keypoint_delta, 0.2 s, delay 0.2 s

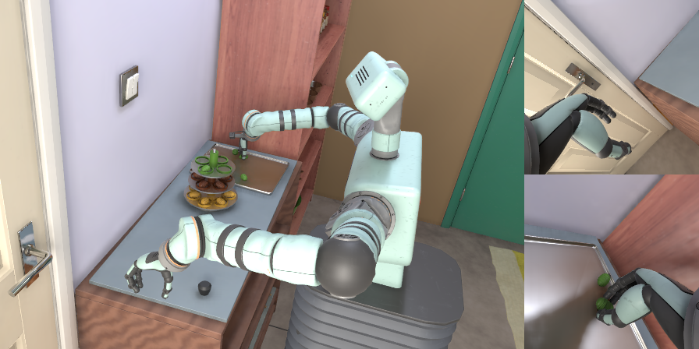R 38 913 1712, 0 100 -1, -15 1 99, 18, tips 12 22 105, 18 52 106, 3 53 105. L -135 752 790, 0 100 0, 95 0 -30, 45, tips 13 -10 105, 18 -68 106, 3 -68 106. Base. Camera 948, 6 50 86, 99 -12 0

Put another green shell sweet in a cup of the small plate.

R499479499498501517503500485t501508499i500500499m500497499 L500500500505500499496500502t500500500i500500500m500500500 B500500500
